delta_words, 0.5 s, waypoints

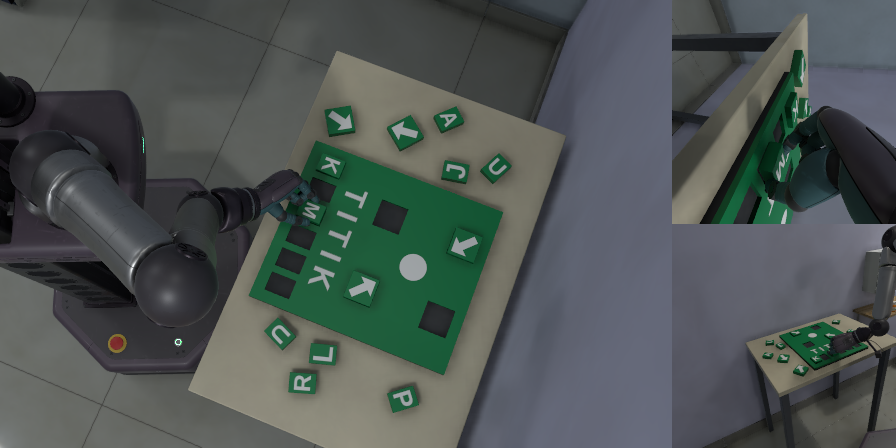R -52 1362 356, 68 68 -28, 39 0 92, 19, tips 15 22 125, 15 67 126, 7 45 62, -10 42 56, -22 42 51. Base. Camera 1395, 0 97 23, 100 0 0

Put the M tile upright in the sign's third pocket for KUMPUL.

R down 6 tipaway 0 close 15t501516496i502485496m500500500r500499500l500500500 B500500500
